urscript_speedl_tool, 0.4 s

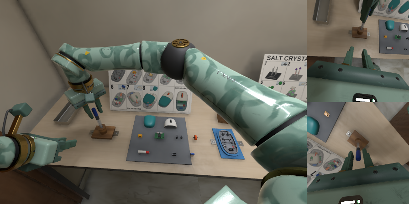R -222 375 340, 0 100 -1, -67 0 -74, 28. L -260 360 205, 13 79 60, 98 0 -21, 26. Base. Head -30 43. Camera 1314, 0 68 73, 100 0 0

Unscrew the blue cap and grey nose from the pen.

speedl(in_tool([0.001, 0.000, 0.001, 0.01, 0.00, 2.13]), a=5) # right
rq_move(190) # right
speedl(in_tool([0.000, 0.000, 0.000, 0.00, 0.00, 0.00]), a=5) # left
rq_move(196) # left
set_base([0.000, 0.000, 0.000])
set_head([0.00, 0.00])
